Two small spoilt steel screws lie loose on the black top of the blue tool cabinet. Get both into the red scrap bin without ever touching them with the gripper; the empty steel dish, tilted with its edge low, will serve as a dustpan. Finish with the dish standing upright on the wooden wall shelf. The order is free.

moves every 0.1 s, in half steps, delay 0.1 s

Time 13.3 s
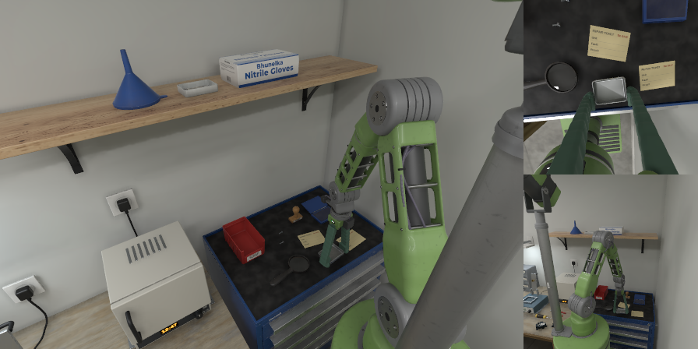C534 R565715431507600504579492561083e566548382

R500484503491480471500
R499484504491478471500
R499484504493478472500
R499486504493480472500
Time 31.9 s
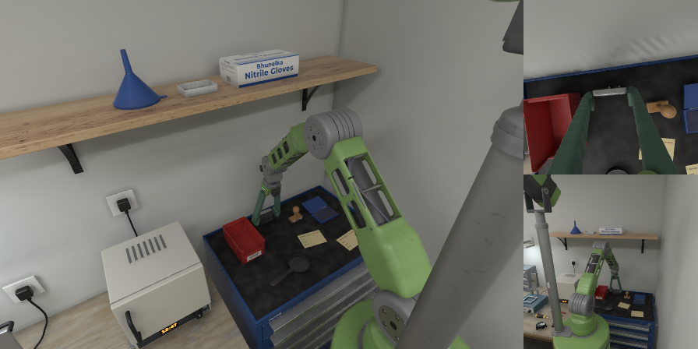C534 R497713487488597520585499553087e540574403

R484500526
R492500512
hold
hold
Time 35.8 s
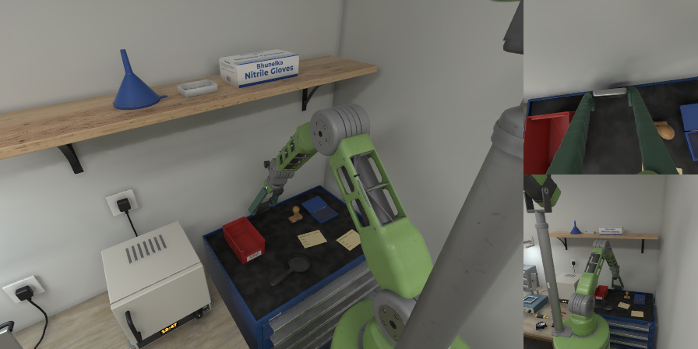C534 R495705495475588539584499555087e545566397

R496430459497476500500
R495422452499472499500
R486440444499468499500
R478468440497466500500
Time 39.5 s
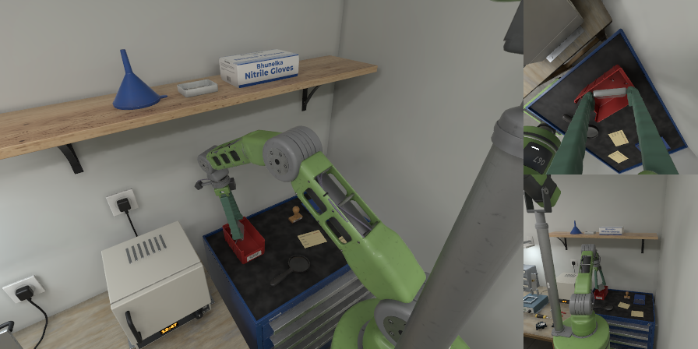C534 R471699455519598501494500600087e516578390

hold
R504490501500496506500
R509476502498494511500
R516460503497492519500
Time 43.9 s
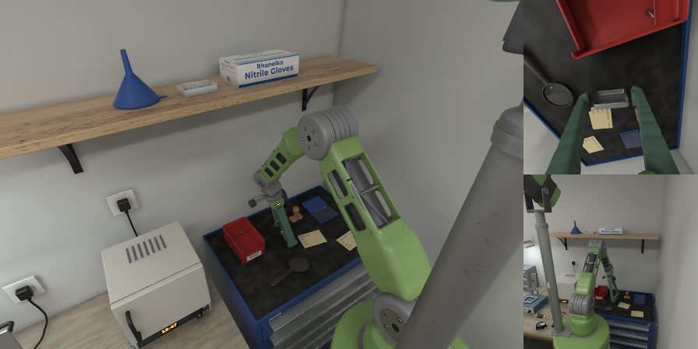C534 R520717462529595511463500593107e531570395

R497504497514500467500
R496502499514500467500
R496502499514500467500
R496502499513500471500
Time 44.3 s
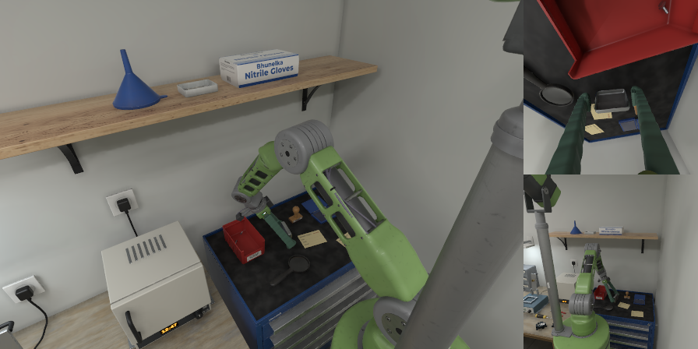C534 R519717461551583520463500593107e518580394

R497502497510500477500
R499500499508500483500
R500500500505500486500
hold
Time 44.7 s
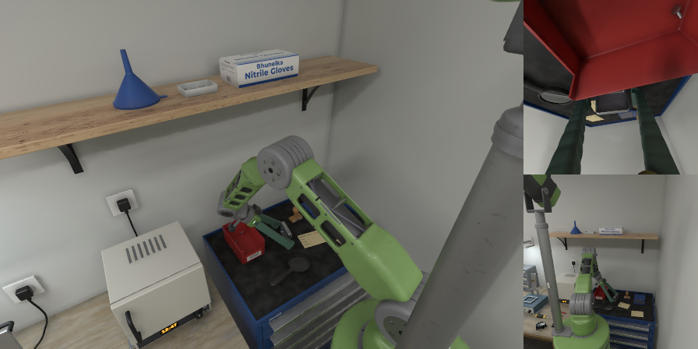C534 R518717461564572526463500593107e511588393

hold
R501500499
hold
hold
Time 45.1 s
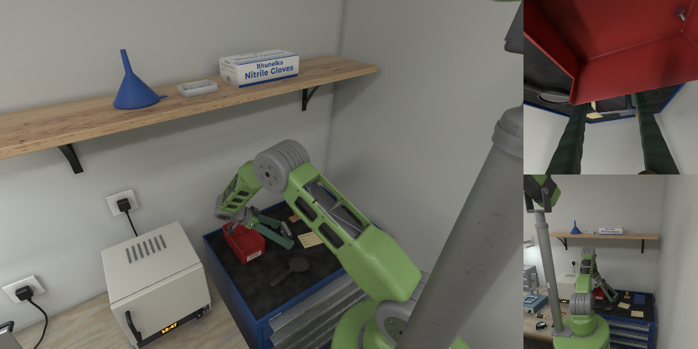C534 R518718461566571526463500593107e510588393

hold
R503500500500504500500
R506500500500506500500
R507500501500506500500
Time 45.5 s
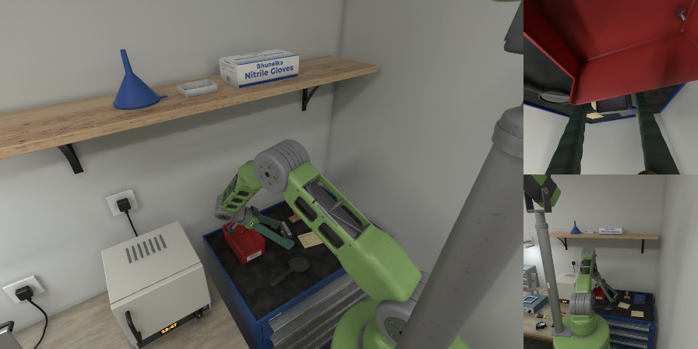C534 R518718461566571525465500594107e510589394

R506500500500506500500
hold
hold
R500500500
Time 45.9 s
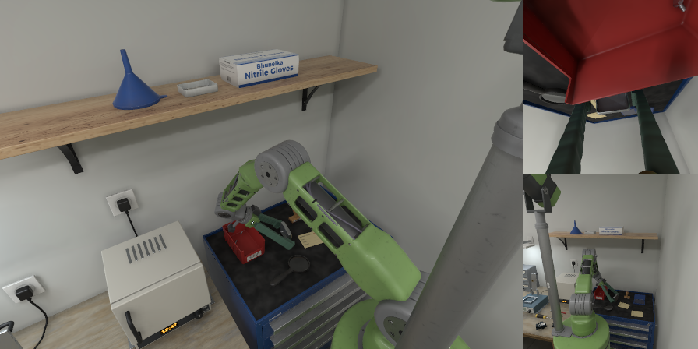C534 R519718461567571523468500595107e511589395

R500500500500500500463
hold
hold
hold
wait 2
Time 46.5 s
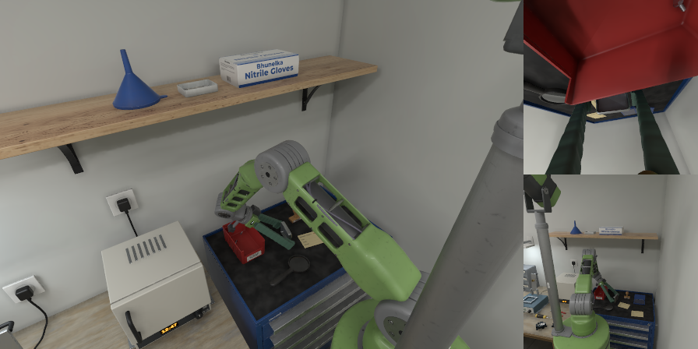C534 R519718461567571523468500595099e511589395

hold
hold
hold
hold
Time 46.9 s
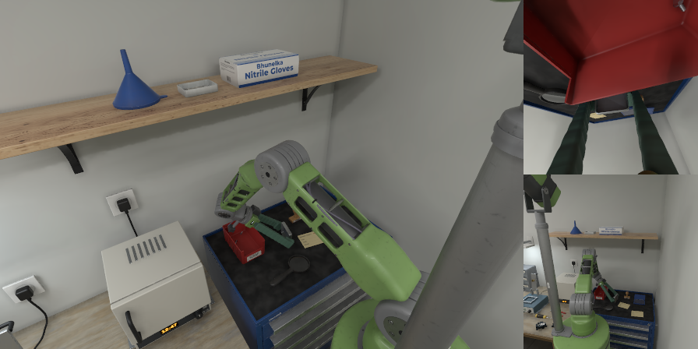C534 R519718461567571523468500595086e511589395

hold
hold
R500488500
R500470500
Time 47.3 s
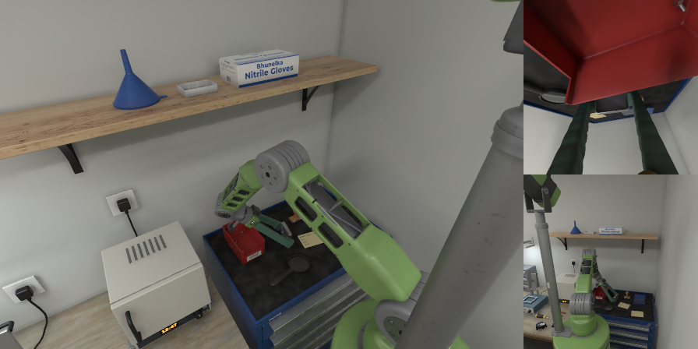C534 R519717461567571523468500595085e511589394

R505448494500504506500
R514434488499512513500
R523430480497520521500
R526436475496524526500
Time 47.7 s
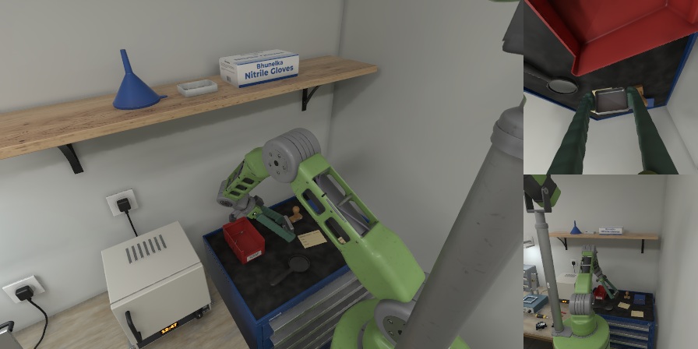C534 R522704458561577518475497597085e520575391

R526442475496524526500
R527444473496524526500
R527444473496524526500
R527442473496524526500
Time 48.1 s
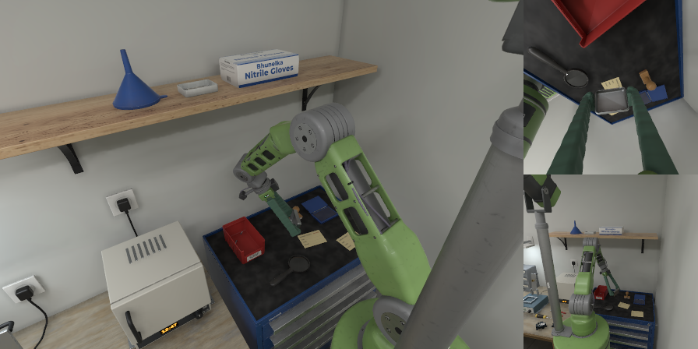C534 R528691452546589506494496600085e535560385

R524446476496522526500
R523450478497520524500
R520458481497518519500
R516466485497514516500
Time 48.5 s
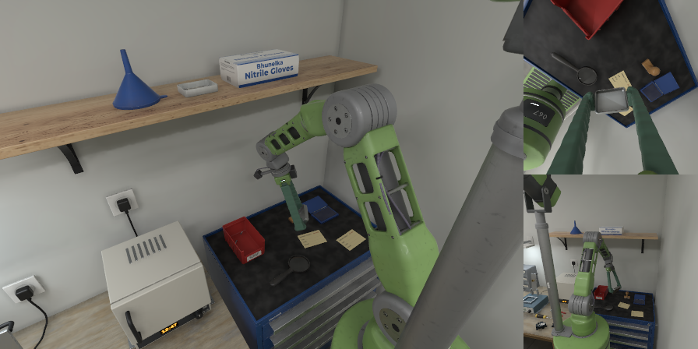C534 R533680447529596499509498600085e549549377

R510478492496510510500
hold
R500498500
R499500499501500499500
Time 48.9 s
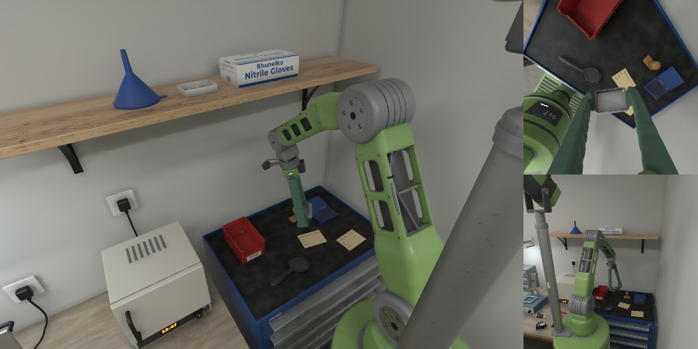C534 R534677446524597496514501599085e552548375

hold
hold
R506482503502504504500
R516462503506508508500
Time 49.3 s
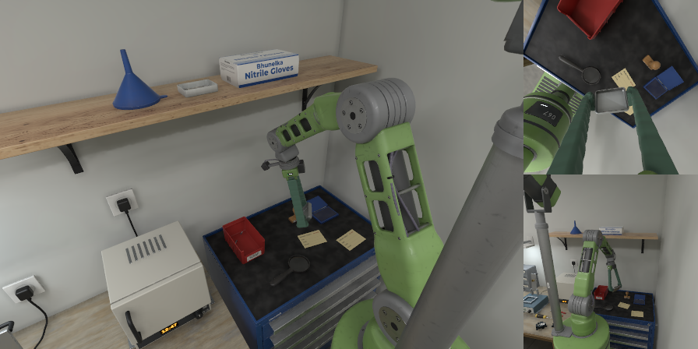C534 R535676446523597497515499599085e553547374

R524438503509514514500
R529422504512518516500
R532412507514520518500
R536408505514520518500
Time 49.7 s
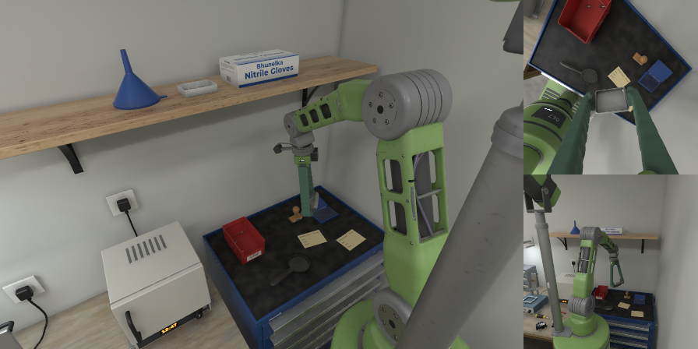C534 R541659447511599504528493596085e563539361

R536406505514520518500
R534406507514522518500
R534404507514522518500
R534404507514522518500
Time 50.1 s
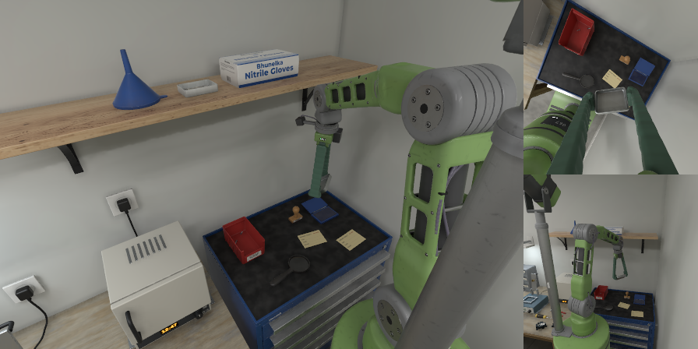C534 R549638449497599515545488589085e572535345

R534404507514520518500
R533406511514520518500
R530404514512520516500
R528404514512518516500
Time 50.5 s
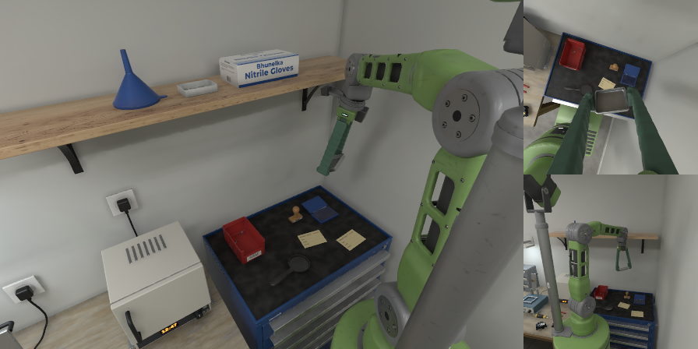C534 R556617451486596526560487579085e575534333

R523402516514516515500
R521402519512516514500
R519402520509516514500
R521402522511516515500
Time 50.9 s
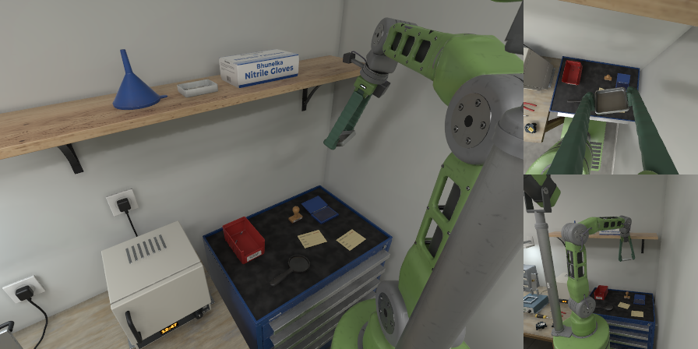C534 R561595455480591537571488570085e575534329

R519402520512516514500
R521402519512516514500
R519402520512516514500
R520402523511516515500
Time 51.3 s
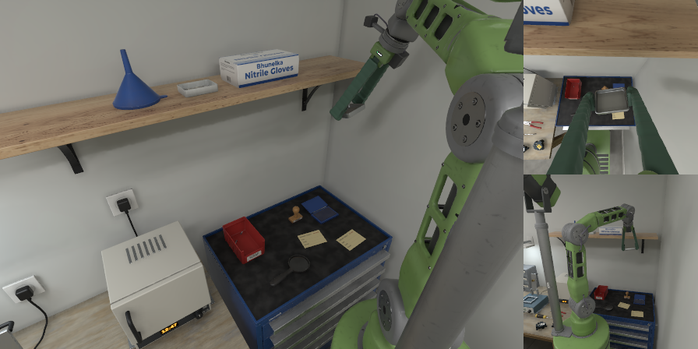C534 R566573459475585547580490560085e576534329

R519402520511516515500
R520404523512516514500
R510408536514516515500
R497418551514516515500
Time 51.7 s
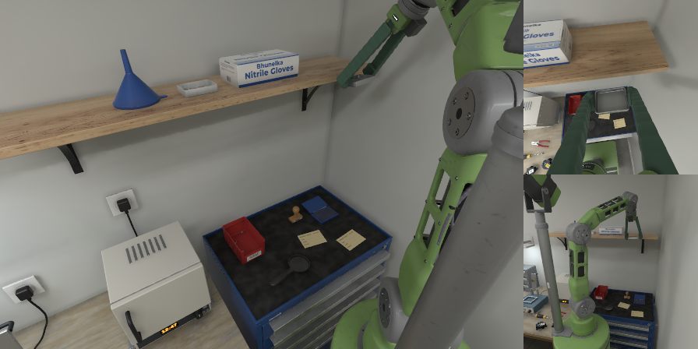C534 R569551465472578557587495549085e577534335

R478450569511512512500
R459480581508508510500
R451500585506506505500
R450508579506504505500
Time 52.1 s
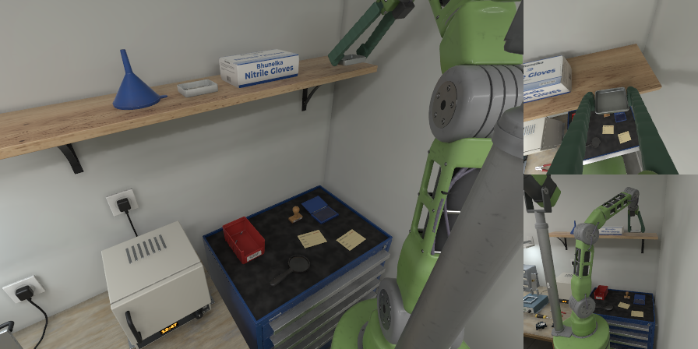C534 R562544481472573562591499542085e577535348

R458512565
R469516550
R478518537503500503500
R484514523
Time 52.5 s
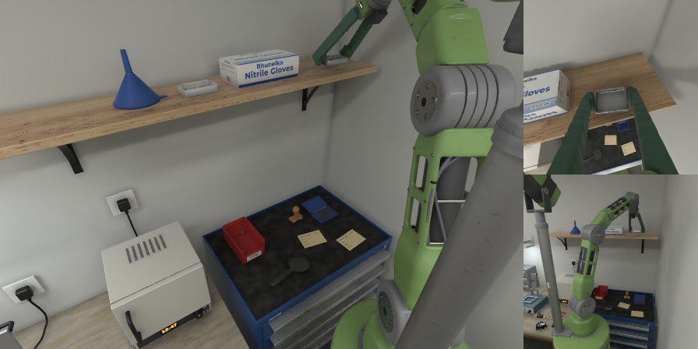C534 R555548493471571564591500541085e576537357

R493506510
hold
R500500500
hold
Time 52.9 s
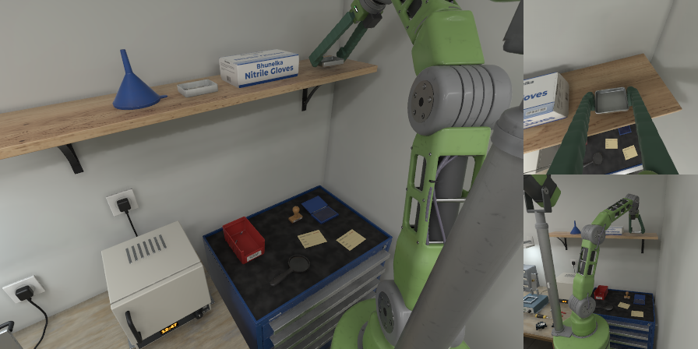C534 R554549495471571564591500541085e576538357

hold
hold
R500510500
R500518500
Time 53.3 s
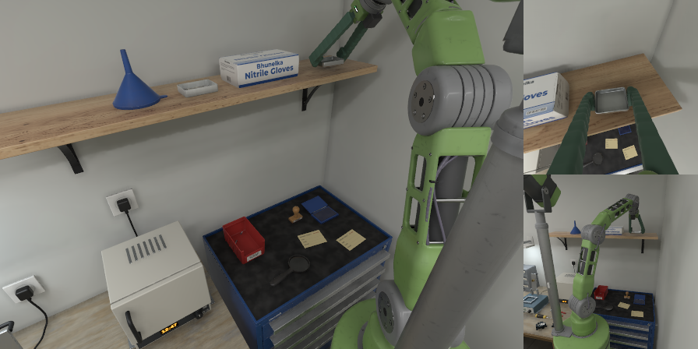C534 R554549495471571564591500541085e576537357

R501516499
R501512499
hold
R500502500
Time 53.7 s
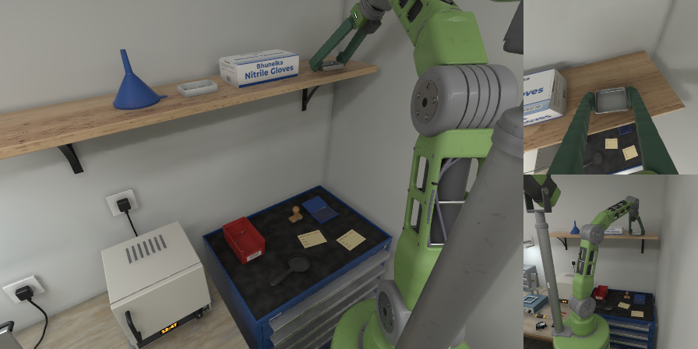C534 R554552494471571565591500541085e576537355

hold
hold
R500500500500500500521
hold
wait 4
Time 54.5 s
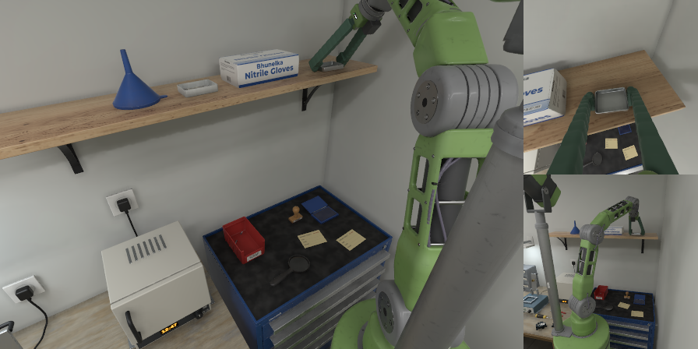C534 R554552494471571564591500541090e576537355

hold
hold
R500498497
R505486488
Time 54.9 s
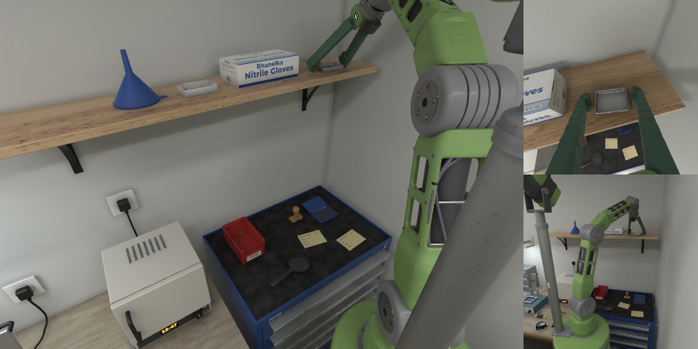C534 R554552494471571564591500541106e576537355

R510474477500500500507
R516458461
R523448451500500500513
R525438445
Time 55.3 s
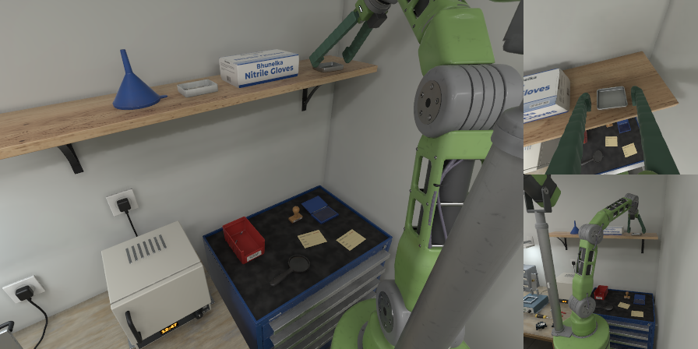C534 R557545488471571565591500541106e577536351

R525436442500500500515
R524442446
R522448452499500499503
R516458461
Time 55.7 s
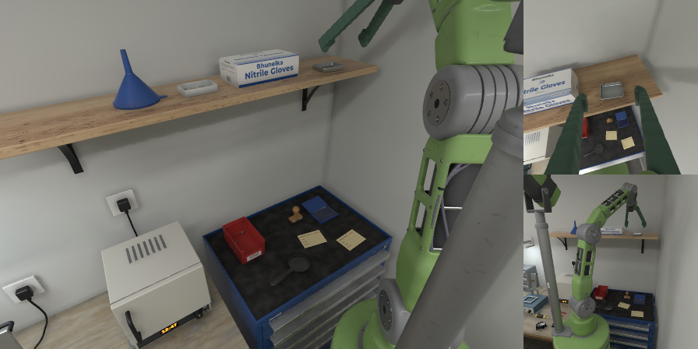C534 R562532476471570565591500541124e578535348

R513468471
R508482483
hold
hold
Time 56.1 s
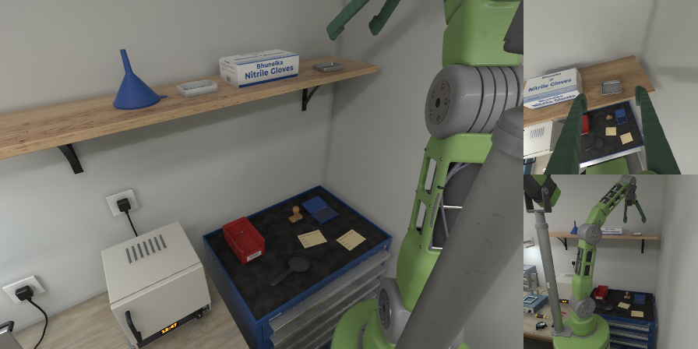C534 R565526470471571565591500541126e578536349

hold
hold
hold
hold
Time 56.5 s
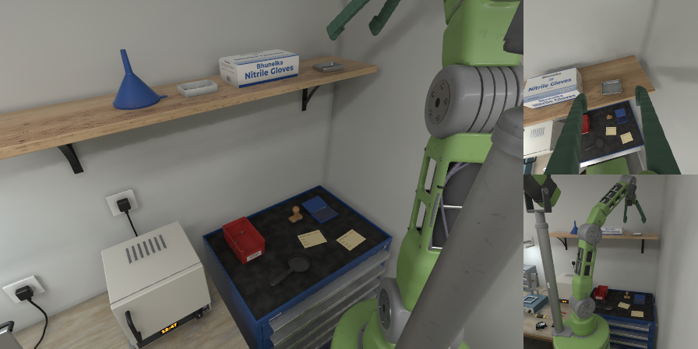C534 R564526470471571565591500541126e578536349

hold
hold
hold
hold
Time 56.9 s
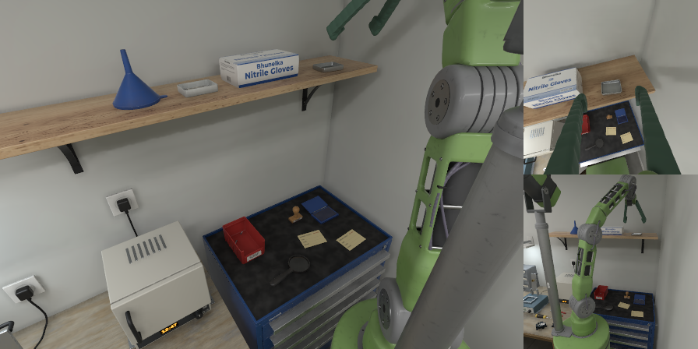C534 R564526470471571565591500541126e578536349

hold
hold
hold
hold
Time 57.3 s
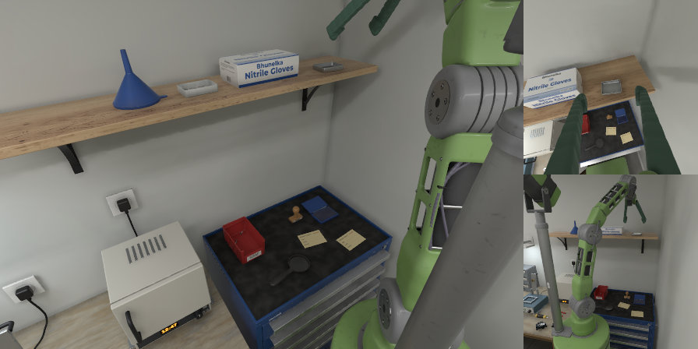C534 R564526470471571565591500541126e578536349

done
